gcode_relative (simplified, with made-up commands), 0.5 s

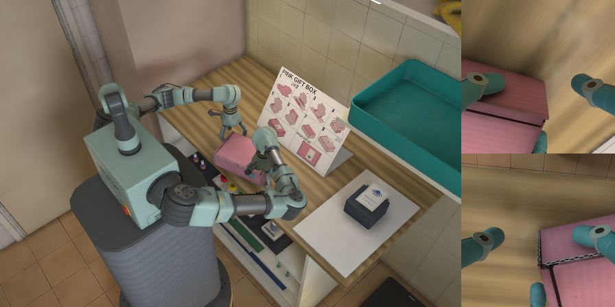R 475 -99 857, -1 1 -100, 42 91 0, 74, tips 0 -45 146, 40 22 147, -38 22 147. L 532 171 858, 1 0 -100, 41 91 0, 73, tips 0 44 146, 39 -22 147, -40 -22 147. Base. Camera -220 -846 2191, 38 53 -76, 78 -63 -5

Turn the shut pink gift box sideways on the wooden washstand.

T1 G91 G1 X48.1 Y-25.4 Z-0.3 A-0.2 B0.1 C19.2 S71.9
T1 M100 (index) -1.0 0.2 0.1
T2 G91 G1 X-44.5 Y-26.2 Z0.2 A-0.2 B0.0 C19.2 S73.2
T2 M100 (index) 0.4 -1.2 -0.3
T2 M100 (middle) 0.9 -0.7 0.1
